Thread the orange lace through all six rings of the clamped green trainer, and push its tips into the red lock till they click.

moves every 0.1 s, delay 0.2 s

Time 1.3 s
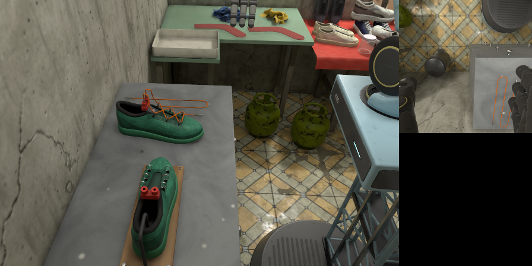C540 R544600540500600500489500401153t500408676i530590678m500590678r470590678e607470465

hold
Ri500503499r500503499
Ri500513494r500513494
Ri500520490r500520490
Ri500528483r500528483
Ri500521485r500521485
Ri500511491r500511491
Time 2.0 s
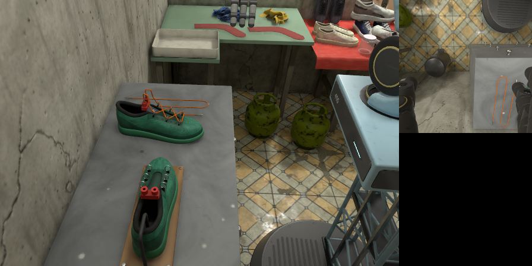C540 R544600540500600500489500401153t500408676i530611668m500590678r470611668e607470465

Ri500505496r500505496
hold
Ri500505496r500505496
Ri500505496r500505496
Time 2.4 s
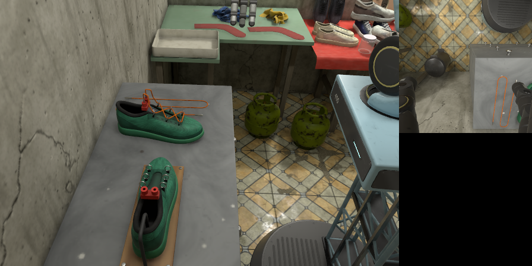C540 R544600540500600500489500401153t500407676i530620661m500590678r470620661e607470465

R500499500
Re501505497
Ri500502498r500502498e502508495
Re503510494
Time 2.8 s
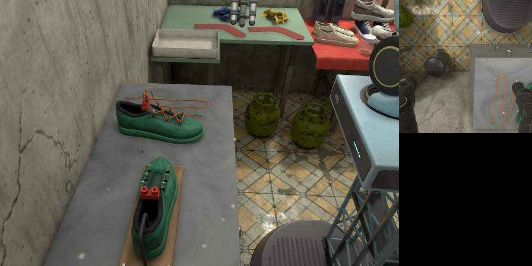C540 R544600540500600500489500401153t500407676i530623659m500590678r470623659e608471464

Ri500503497r500503497e503510493
R500499500e503512493
Re503514493
Re503516492
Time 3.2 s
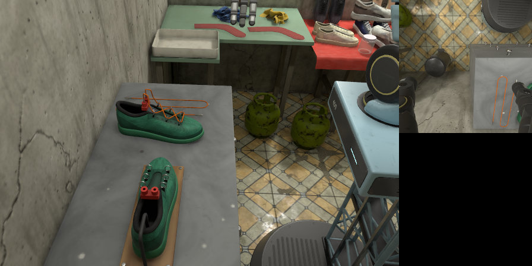C540 R544600540500600501489501401153t500407676i530622659m500590678r470622659e609475462

Re503517491
Re503517492
Re503517493
Re502517493
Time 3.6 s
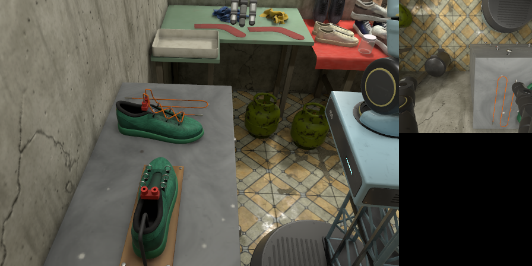C540 R544599540500600500489501401153t500407676i530622659m500590678r470622659e610483458

Re502517493
Re502517494
Re502518494
Re502519494
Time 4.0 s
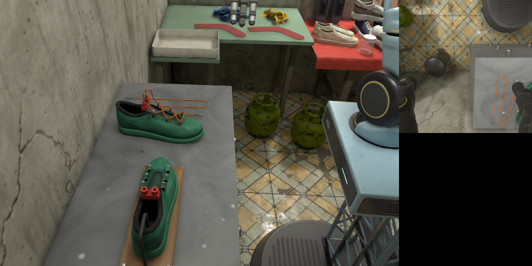C540 R544599540500600500489500401153t500407676i530622659m500590678r470622659e611490455

Re502516495
R500500500e501513497
Re501510498
Re500508498
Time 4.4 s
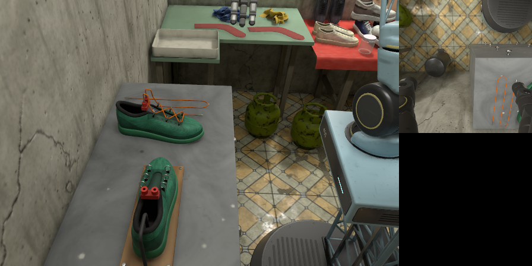C540 R544599540500600501489501401153t500407676i530622659m500590678r470622659e612497453

R500501500
hold
hold
hold
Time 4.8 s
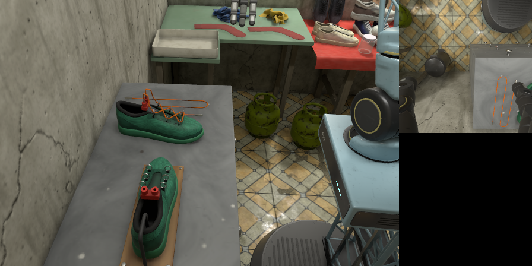C540 R544600540500600500489500401153t500407676i530622659m500590678r470622659e612499452

hold
R497502482500493500500t500502500i500502498m500498500r500502498
R495505463500485500500t500505500m500495500
R493506447500481500500t500508500m500492500
R491507440500480500500t500510500m500490500
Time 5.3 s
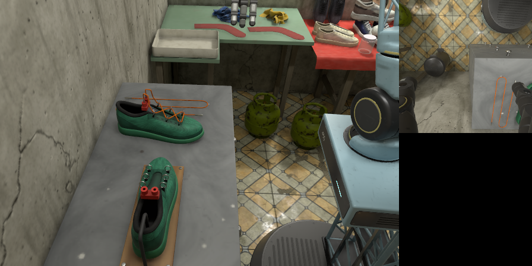C540 R543601535500600500497500400153t500409676i530622659m500589678r470622659e613497447

R490508438500481500500t500510499m500490499
R490508436499482500500t500509499m500490499
R491508436499483500500t500507500m500490500
R491508437499482500500t500506500m500490500
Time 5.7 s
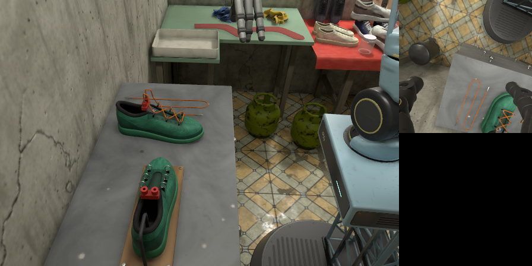C540 R539604509500600501526501403132t500421676i530621660m500576678r470621660e616494430

R491508438499481500500t500507500m500489500
R491508441499482500500t500507500m500489500
R492507450499484500500t500508500m500489500
R494505461499487500500t500508500m500489500e505502482
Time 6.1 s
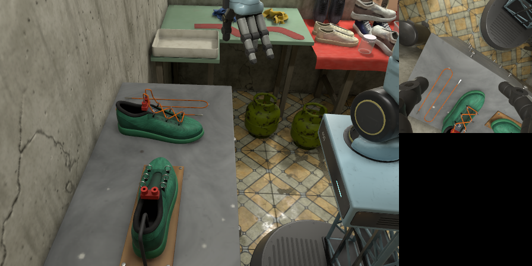C540 R535608482500600501551501414112t500428676i530621660m500563678r470621660e621493416

R497502478499493500500t500509500m500488500
R499501493t500509500m500488495
Rt500509499m500488489
R500500502499500500500t500509499m500489485
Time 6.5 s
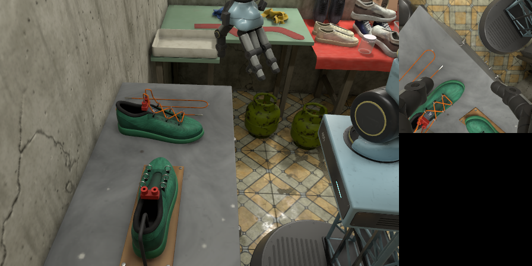C540 R533609467500600501564501423089t500437676i530621660m500549678r470621660e622493410

Rt500509500m500490487
Rt500509498m500496493
Rt500510493m500497497
Rt500511488m500497499
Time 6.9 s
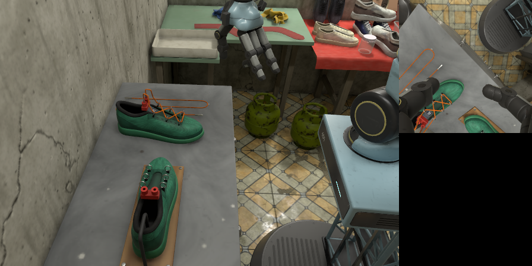C540 R533609468500600500564500423064t500447676i530621660m500534662r470621660e622493411

Rt500511484
Rt500511488
Rt500508497m500496499
Rt500507502i500500499m500484493r500500499
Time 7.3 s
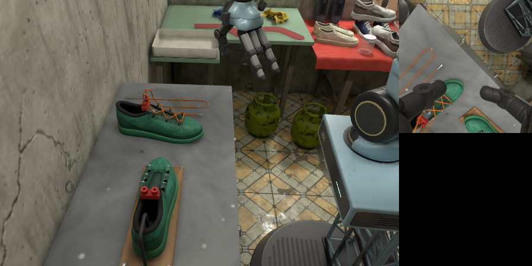C540 R533609468500600500564500423046t500462662i530621660m500531660r470621660e622493411

Rt500496502i500503497m500500501r500503497
Rt500498498m500504502
R497502501t500500497
R490507503t500503498i500503497m500503501r500503497
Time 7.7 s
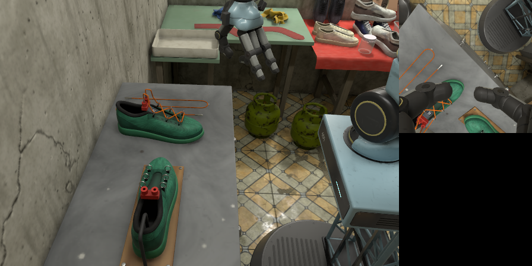C540 R533610468500600500564500423035t500466660i530619662m500524658r470619662e622493411

R482517506t500502499i500503497r500503497
R477529508m500501500
R475538508i500503497r500503497
R474544509i500506494r500506494
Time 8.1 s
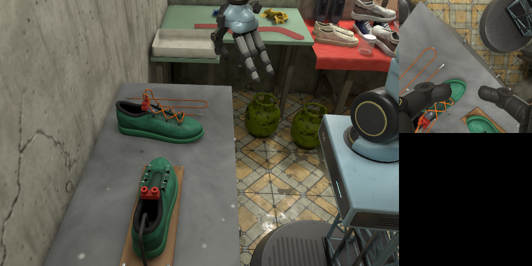C540 R528615470500600500564500423038t500468658i530619662m500529660r470619662e616494422

R473547509
R472549509i500507494r500507494
R473549509500500501500
R475548508i500504497r500504497
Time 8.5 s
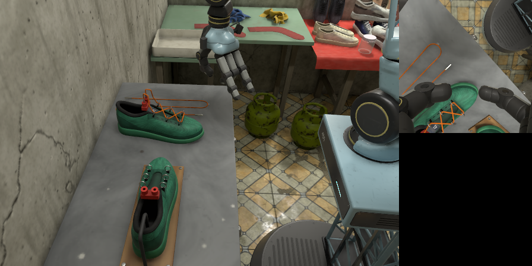C540 R516634474501600500564499423039t500468658i530619662m500530660r470619662e602499444

R478546508i500503497r500503497
R481540506
R485533504
R491526503
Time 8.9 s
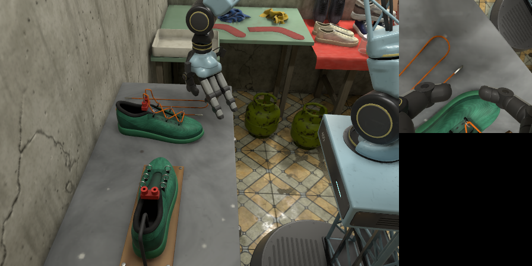C540 R506655477501600499564499423039t500468658i530624658m500530660r470624658e586508460

R495518502
R498508501
R500502500
hold
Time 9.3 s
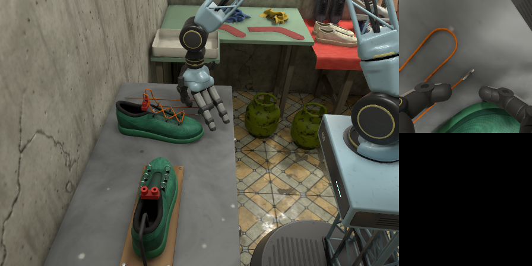C540 R502665478500600499564499423039t500468658i530625657m500530660r470625657e580512464

hold
R503509501500507500500
R505518502500512500500
R504517502500508500500
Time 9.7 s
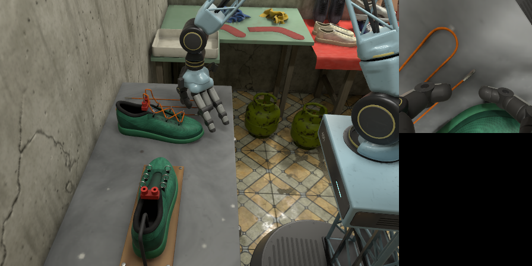C540 R502665478500600500563500423039t500468658i530625657m500530660r470625657e580513464

R502510501
R501505500
R501506500
Rt500500501
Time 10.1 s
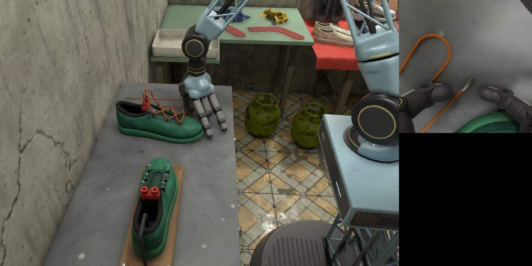C540 R503671479500600500555500417039t500468657i530625657m500530659r470625657e577514465

Rm500500502
Rt500501501i500499501m500499501r500499501
Rt500503500i500495504m500496500r500495505
Rt500505500i500493506m500493499r500493506
R501502501i500493506r500493506
R502500501t500503500i500492506r500492506
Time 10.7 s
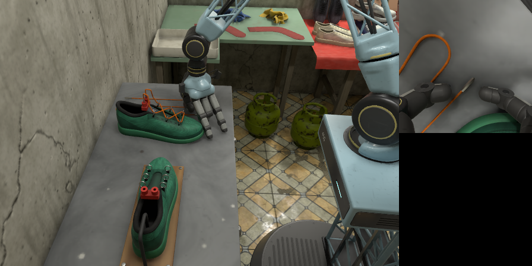C540 R503671479499600500555500417037t500468656i530623659m500528658r470623658e577514465

R501499501t500497501i500504497m500505502r500503497
Rt500495502i500506495
Rt500496501r500507494
Ri500501499r500503497
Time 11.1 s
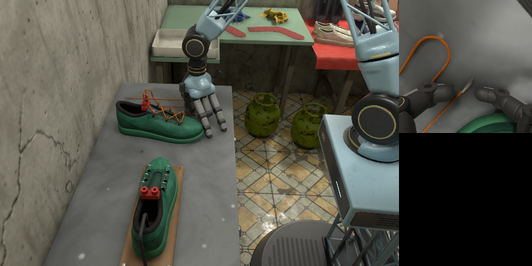C540 R504671479500600499555499417033t500470657i530622659m500526659r470621660e578514465

Rr500501499
Rt500499501m500501501
Rt500499501m500502501
hold
R501501500
hold
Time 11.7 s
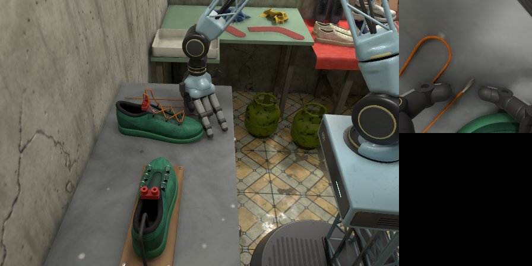C540 R504671479500600500555500417039t500467658i530625657m500529660r470625656e578514465

hold
R500501500
Rt500502500m500499500
Rt500506500m500496500
hold
Rm500495500
Rt500503500m500496500
Rm500496500
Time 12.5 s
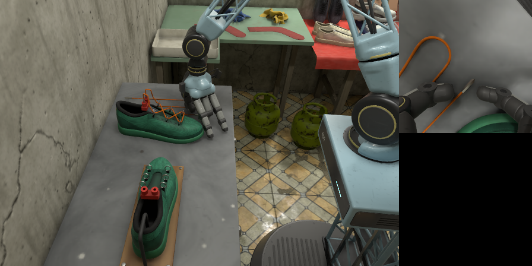C540 R504671479500600500555500417030t500472658i530625657m500526660r470625656e578514465

Rt500503500m500496500
Rt500503500m500496500
Rt500504500m500496500
Rt500504500m500496500
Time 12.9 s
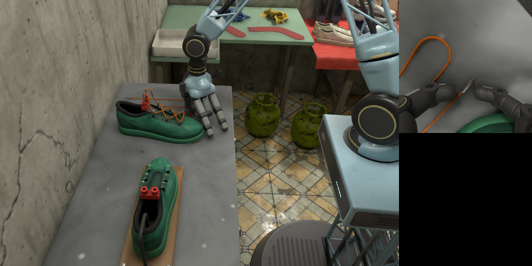C540 R504671479500600500555500417023t500475658i530625657m500521660r470625656e578514465

Rt500504500m500496500
Rt500504500m500496500
Rm500496500
Rt500504500m500496500
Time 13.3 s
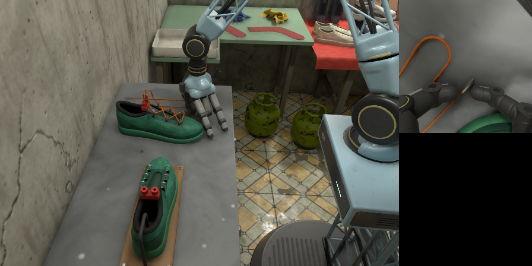C540 R504671479500600500555500417014t500479658i530625657m500516660r470625656e578514465

Rt500504500m500496500
Rt500504500m500496500
Rt500504500m500496500
Rt500504500m500496500
